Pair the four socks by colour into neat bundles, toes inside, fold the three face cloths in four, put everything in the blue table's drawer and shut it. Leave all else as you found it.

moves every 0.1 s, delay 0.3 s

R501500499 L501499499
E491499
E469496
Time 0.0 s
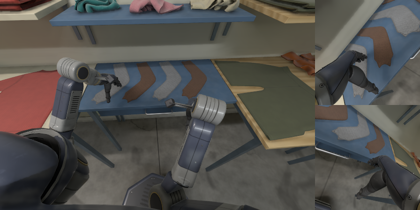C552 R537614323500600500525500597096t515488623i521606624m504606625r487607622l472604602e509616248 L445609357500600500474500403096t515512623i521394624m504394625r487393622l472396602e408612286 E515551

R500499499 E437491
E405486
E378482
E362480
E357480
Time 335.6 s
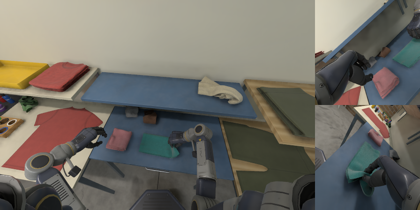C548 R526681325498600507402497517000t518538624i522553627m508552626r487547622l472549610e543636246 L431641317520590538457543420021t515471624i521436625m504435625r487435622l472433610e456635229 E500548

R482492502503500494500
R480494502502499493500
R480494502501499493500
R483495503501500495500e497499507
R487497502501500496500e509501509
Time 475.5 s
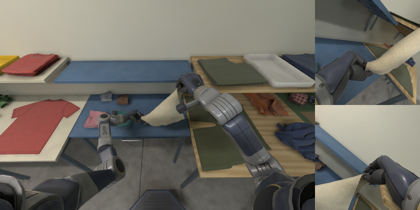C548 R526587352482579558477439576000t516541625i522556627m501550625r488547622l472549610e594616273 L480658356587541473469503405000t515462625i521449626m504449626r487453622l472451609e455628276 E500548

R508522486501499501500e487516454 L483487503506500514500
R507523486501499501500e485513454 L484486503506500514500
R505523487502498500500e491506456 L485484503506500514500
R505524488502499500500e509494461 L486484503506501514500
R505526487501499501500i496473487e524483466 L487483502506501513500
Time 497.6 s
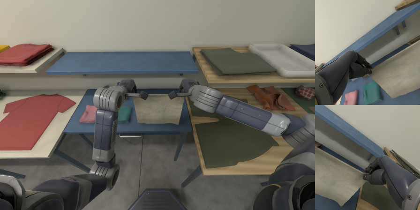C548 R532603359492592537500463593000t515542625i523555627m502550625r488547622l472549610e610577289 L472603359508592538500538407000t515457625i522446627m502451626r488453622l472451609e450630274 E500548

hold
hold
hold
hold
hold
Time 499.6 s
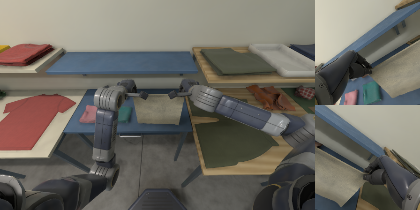C548 R532603359492593537500463593000t515542625i523555627m502550625r488547622l472549610e610578289 L472604359509592537500537407000t515457625i522446627m502451626r488453622l472451609e450630274 E500548

R500518521e493504506 L498518521499499500500
R499518522499500500500e494504506 L498519522499499500500
R500519522e492507506 L499519522
R500520521e491509506 L499520521500500500500
R500520520e491508506 L499519521
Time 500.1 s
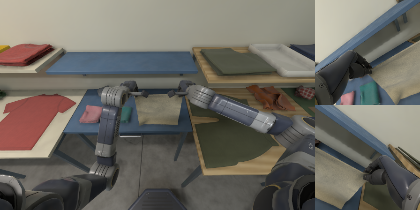C548 R532613369491594534500466594000t515542625i522555627m502550625r488547622l472549610e607581290 L472613369509594534501534406000t515456625i522446627m502451626r488453622l472451609e450630274 E500548

R500520521 L499519521
R500520521 L498520521
R499520521 L498520521
R500520521 L499520521
R500519521e487505508 L499520521
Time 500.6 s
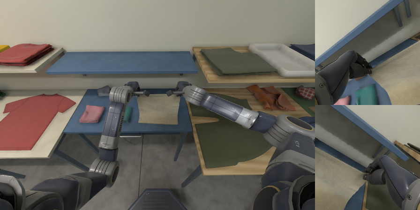C548 R532624381491594533500466594000t515542625i522555627m502550625r488547622l472549610e603585294 L472624381509594533500533406000t515456625i522446627m502451626r488453622l472451609e450629276 E500548

R500520521e486504509 L499520521
R500520520e485505509 L499520520
R500521520 L499521520
R500521520 L499520520
R500521519 L499520519
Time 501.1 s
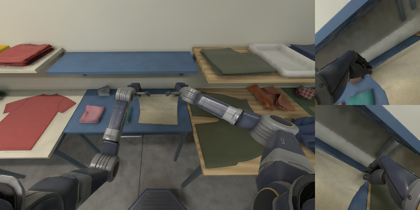C548 R532635393491594533500467594000t515542625i522555627m502550625r488547622l472549610e596588298 L472635393509594533501533406000t515456625i522446627m502451626r488453622l472451609e450626280 E500548

R501519517 L499519516
R501517514 L499517513
R500512509 L499511509
R500506505 L499506505
R501502501 L499502502
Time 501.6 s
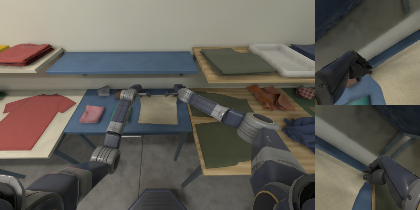C549 R532647404491594533500467594000t515542625i522555627m502550625r488547622l472549610e587592301 L471647403509594533501533406000t515456625i522446627m502451626r488453622l472451609e450623285 E500548

hold
hold
hold
hold
hold
hold
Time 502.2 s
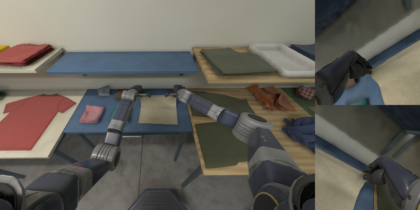C549 R532650406491594534500466594000t515542625i522555627m502550625r488547622l472549610e584593303 L471650406509594534501534406000t515456625i522446627m502451626r488453622l472451609e451621287 E500548

R501502498 L500502499501501500500
R501506496502501499500 L501505498502501501500
R502511493504502499500e498512495 L501511496503501501500
R502515489505503499500 L502515495505502501500
R501518486507502499500 L501518493508502501500
R500520484509501499500 L500520489509501501500
R500520483510501499500 L500520484510500500500
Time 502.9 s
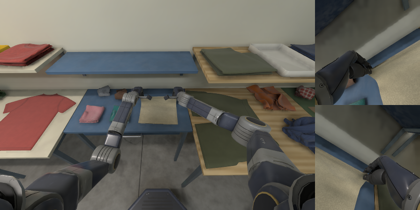C549 R532653404493592538502462593000t515542625i522555627m502550625r488547622l472549610e584596301 L472653405509592537499537407000t515456625i522446627m502451626r488453622l472451609e451622286 E500548

R500518481511500499500 L499518481511500500500
R500515479511500499500e497527473 L499515478510500500500
R500511477510500500500 L499511477509500499500
R499508475509500500500 L499508475509500499500
R499507473508500499500 L499507473508500500500
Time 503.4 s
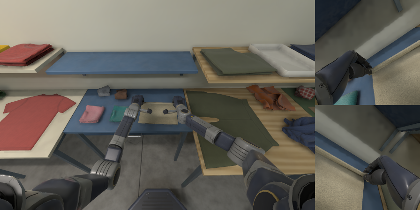C548 R533664396495585553503447585000t515542625i523555627m502550625r488547622l472549610e583613288 L472664399508584553497553416000t515456625i522446627m502451626r488453622l472451609e451629274 E500548

R499506473506500499500 L499507472506500500500
R499504473505500500500 L499505473505500500500
R499503473505500500500e502508477 L498504473505500500500
R499503473504500500500 L498504473504499500500
R499503474504500500500 L498503474503499500500
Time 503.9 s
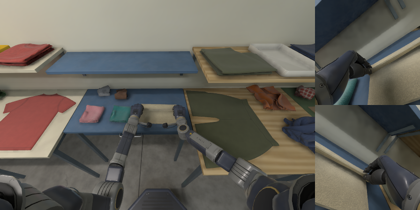C548 R532668383495576565503435576000t515542625i523555627m502550625r488547622l472549610e582624273 L472668385509576565497565424000t515456625i522446627m502451626r488453622l472451609e456635257 E500548

R500502475503500500500 L498503474503500500500
R499501478502500500500 L498502478
R499500482 L498501482501500500500
R500500486 L498500485
R500500490 L499499489
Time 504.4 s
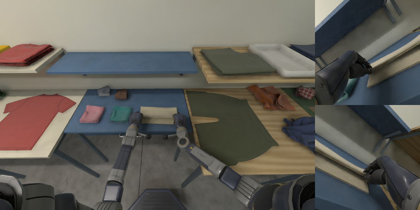C548 R531669369495571570503430571000t515542625i523555627m502550625r488547622l472549610e583629259 L472670371509571570497570429000t515456625i522445627m502451626r488453622l472451609e458636243 E500548

R500500494 L499500494
R500500497 L499500497
hold
hold
R500500497 L499499496
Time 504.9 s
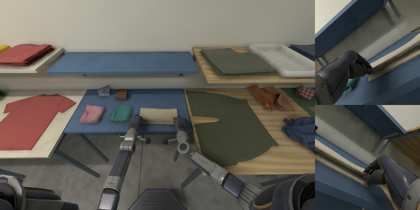C548 R531670364495571571503430571000t515542625i523555627m502550625r488547622l472549610e584629254 L472670366509571570497571429000t515456625i522445627m502451626r488453622l472451609e455637237 E500548

R500500495501499499500 L499499494501500500500
R501499494 L499499494e507499495
R501499494 L499500494e512499495
R500500495 L499500493500499500500e514498495
R501500495 L500500493e515497495
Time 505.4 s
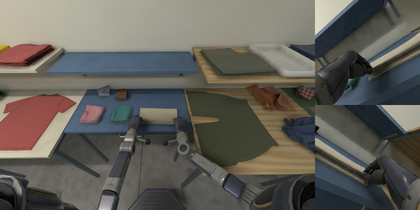C548 R531670362495570571502429571000t515542625i523556627m502550625r488547622l472549610e585629253 L471670365509570571497571430000t515456625i522445627m502451626r488453622l472451609e455636236 E500548

Le510498498
L499500498
hold
hold
Rt505539478 L499499499t505458477i497524488m504512493
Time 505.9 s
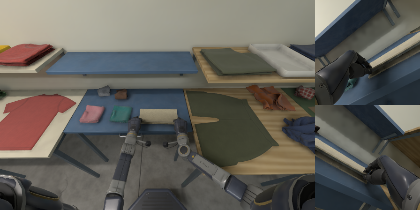C548 R531670360495570571502429570000t515542625i523556627m502550625r488547622l472549610e586629252 L471670363509570571498571430000t515456625i522445627m502451626r488453622l472451609e461635233 E500548

R500499499t503527486i497482492m503495496r500504500l499505500 L499498499t503471486i498516493m503506496r499495500l499495501
R500498499t501502497i498502499m502509500r499512501l499512501 Lt501499497i499497499m502492499r499488502l499486501
R500498498t500484500i499508498m501517501r499521500l499521500 L499498498t500517499i499487499m501483499r499480501l500480500
R500498498500501501500t499480500i499512498m501514500r500518500l500516500 L499498498t499520499i499483500m501481499r500486500l501483500
Rt499479500i500514498m501514500r501510499l501508499 Lt498523499i498487498m501485499r501492499l501491499
R499498499t499491500i500508500m501506500r501504500l501504499 L500498499500501499500t499510500i499495499m501494500r501494499l501496499
R499498499t500499500i500502500m500503500r500502500 Lt500502500i500501499
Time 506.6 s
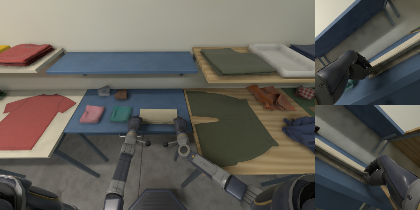C548 R531670360495570571502429570003t516541624i521559626m503558625r487558622l471561610e586629252 L471670363509570571498571430001t516458624i522441626m503443625r487442623l471439610e461635233 E500548

R499498499 L499498498500500500500m500501501
R499498498i500498500m500499500 L500498498
R500498498 L500497499m500501500
R500498499 L499498499
hold
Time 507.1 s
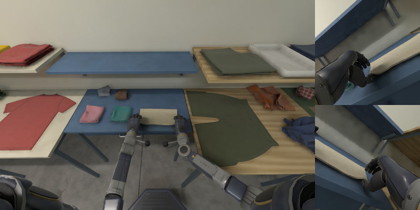C548 R531669360495570571503429570031t515523624i521570625m504570625r487570622l472571609e586629252 L471669362509570570498571429032t515477624i521430625m504430625r488430621l473429609e462635233 E500548

R499499499
hold
hold
R502499497 L497498497e511498499
R505499494 L495498494e519496498
R510498492499500500500 L493498491499500500500e520494496
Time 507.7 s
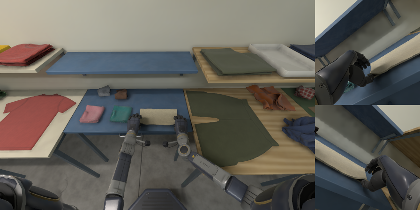C548 R531669360495570571503429571030t515524624i521569625m504569625r487570622l472572609e586629251 L471668362509570570498571430031t515476624i521430625m504431625r488430621l473429609e462635233 E500548

R512498490 L490498488e519493496
R513498489 L488499487499500500500e518494496
R512498489499500500500 L489499488e515495497
R509499491 L490499491499500500500e509496498
R506499494 L493499493e505497499
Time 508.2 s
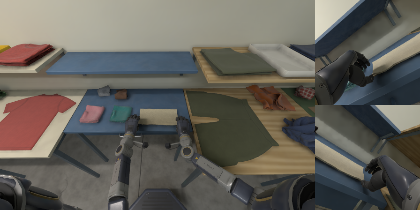C548 R534668357495571570503430571030t515524624i521569625m504569625r487570622l472572609e590627249 L468668360509571570498570429031t515476624i521430625m504431625r488430621l473429609e471633231 E500548

R503499497 Le503499500
hold
hold
hold
hold
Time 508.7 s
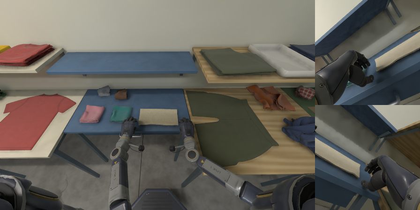C548 R540668353495572570503430572030t515524624i521569625m504569625r487570622l472572609e595624247 L464668355509572569498569428031t515476624i521430625m504431625r488430621l473429609e476630230 E500548

hold
hold
R499499500
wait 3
R500498498498499499500t500494500i500507500m500507500r500506500l500507500 L497497497499501500500e502499500
R502497497496498499500 L495494494498501500500e505498499
R505494496493496499500 L491490490497501501500e510495498
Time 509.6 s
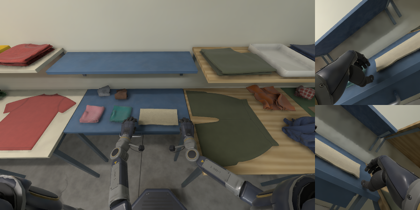C548 R540668353495572570503431572030t515524624i521569625m504569625r487570622l472572609e595624247 L464668355509572569498569428031t515476624i521430625m504431625r488430621l473429609e476630230 E500548

R507492494490494499500 L487486486496501501500e514493499
R508490493489492499500t500499500 L483483483494501501500e520491503
R508490493488491498500 L481482481493501501500e523489509
R507490493487490497500 L481483482493502501500e520490512
R506492493488490497500 L482485484494502501500e515493513
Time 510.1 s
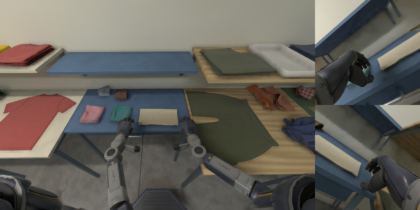C548 R542665351492580559496440580042t515518624i521576625m504576625r487576622l472578609e601620247 L459663350510576565495565424030t515476624i521430625m504431625r488430621l473429609e481628229 E500548

R504494494491489497500 L484487486495501501500e511495513
R502496495492488498500 L485489487496501501500e509496514
R501498495493488498500 L487490488496502501500e506496515
R501499496494488497500 L487490489496502501500e503498514
R500499496495488497500 L487491490497502501500e499501510
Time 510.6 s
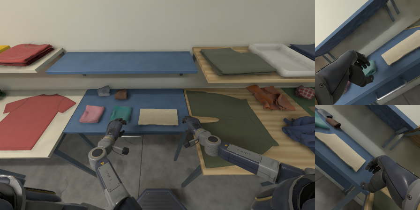C548 R545662347486591539476459588043t515518624i521576625m504576625r487576622l472578609e616600258 L449654341509583555492556418030t515476624i521430625m504431625r488430621l473429609e491623235 E500548

R500499495495487497500 L487491490497501501500e494505505
R500499495495487497500 L487491490497501501500
R500498496496487496500 L488492491497502501500
R500499496496486496500 L488492491
R500500496496486497500 L488493491498501501500
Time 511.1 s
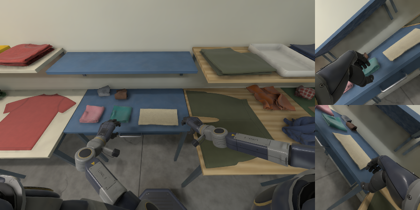C548 R546662344484595525453470583043t515518624i521576625m504576625r487576622l472578609e620582269 L442649335509586549489550414030t515476624i521430625m504431625r488430621l473429609e492623241 E500548

R500499497497486497500 L489493492497501501500
R500499497497485496500 L490493492497501501500
R499500496497484496500 L490494492498501500500
R499500496498484497500 L490494492498501500500
R499500497498484497500 L491495493498501501500
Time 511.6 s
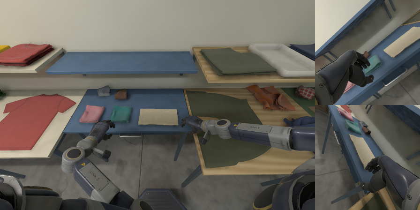C548 R546662342485598514431479569043t515518624i521576625m504576625r487576622l472578609e619569278 L437646331508589545485545412030t515476624i521430625m504431625r488430621l473429609e486627242 E500548

R500499498498484497500 L492495494498501501500
R500500498499484497500 L493496495
R499500498500484498500 L493496495499501500500
R499500498500483498500 L494497496499502500500
R499500498499482498500 L494498497
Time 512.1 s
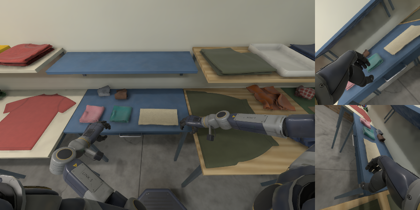C548 R546662341488599506412487545043t515518624i521576625m504576625r487576622l472578609e615564285 L432643327508591541483542411030t515476624i521430625m504431625r488430621l473429609e481630242 E500548

R499501498499484499500 L496499497e497501504
R499501498500487500500 L497499498499500500500e500499506
R500500499500490500500 L498499499
R499500500500494500500
R499500499
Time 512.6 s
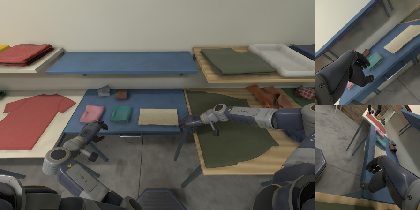C548 R546663340490599502402489515043t515518624i521576625m504576625r487576622l472578609e611564290 L430642326509591540482541411030t515476624i521430625m504431625r488430621l473429609e477631243 E500548

hold
hold
B503500501
B509501502
L499500500 B512502503
B509502502
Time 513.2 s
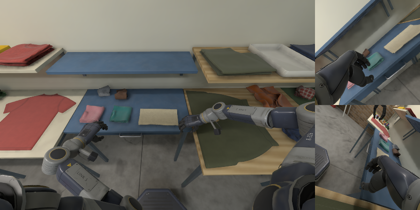C548 R546663340489599501401489508043t515518624i521576625m504576625r487576622l472578609e610566292 L429642326508592539481540410030t515476624i521430625m504431625r488430621l473429609e476631244 E500548

R498499500500499500500
L500498496501500500500 B501500500
B501500501
B503500501
R500501501 L499501501 B504501501
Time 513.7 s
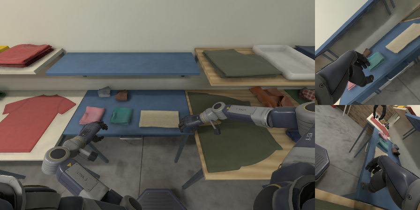C549 R546663339489599500401489507043t515518624i521576625m504576625r487576622l472578609e610565290 L429642325508592539481539410030t515476624i521430625m504431625r488430621l473429609e477631242 E500548

B505501501
B506501501
B506501502
B506501502
B507501502
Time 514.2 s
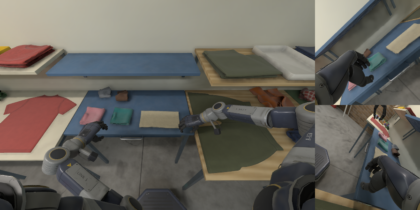C548 R546663340489599501401489507043t515518624i521576625m504576625r487576622l472578609e609566292 L429642326508592539481540410030t515476624i521430625m504431625r488430621l473429609e476631244 E500548

B508501502
B509501502
B510501502
B510502502
B510502503
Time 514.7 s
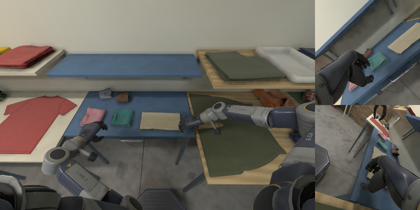C548 R546663340489599501401489507043t515518624i521576625m504576625r487576622l472578609e610566292 L429642326508591540481540410030t515476624i521430625m504431625r488430621l473429609e477631244 E500548

B510501503
B510501502
B510502502
B510502503
B511501503
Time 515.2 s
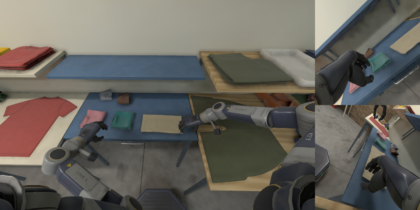C548 R546663340489599501401489507043t515518624i521576625m504576625r487576622l472578609e610566292 L429642325508592539481540410030t515476624i521430625m504431625r488430621l473429609e477631245 E500548

B511501503
B510502502
B509502502
B509501502
B509501503
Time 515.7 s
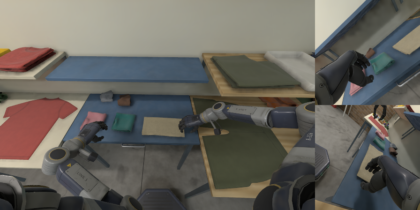C548 R546663340489599501401489507043t515518624i521576625m504576625r487576622l472578609e610566292 L429642326508592539481540410030t515476624i521430625m504431625r488430621l473429609e477631244 E500548

B508501502
B508501502
B507501502
B506501502
B506501501
